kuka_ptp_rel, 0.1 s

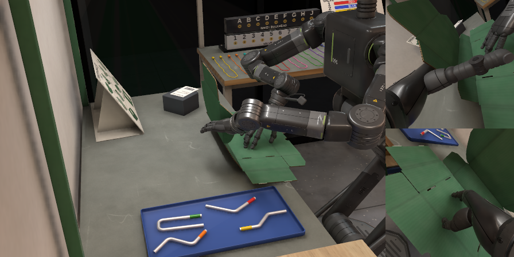R joints 60 24 -89 122 23 -86 78, 358 11 863, 1 0 -100, 95 32 1, 82, tips 19 28 123, 23 117 119, 4 132 118, -14 121 116, -37 121 88. L joints 65 43 -63 80 104 -57 -47, 549 152 948, 8 -19 -98, -34 92 -21, 96, tips 122 -2 32, 25 -138 103, 5 -152 103, -17 -142 101, -36 -121 88. Torso joints 321. Base. Camera 892 1388 1646, -17 -88 -44, -97 21 -6

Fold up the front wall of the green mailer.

R: GRIP(81.3)
L: PTP_REL {A1 0.50, A2 1.83, A3 0.28, A4 3.71, A5 0.01, A6 -1.23, A7 1.88}
L: SET_index({index_x 0.6, index_y -0.9, index_z -0.9})
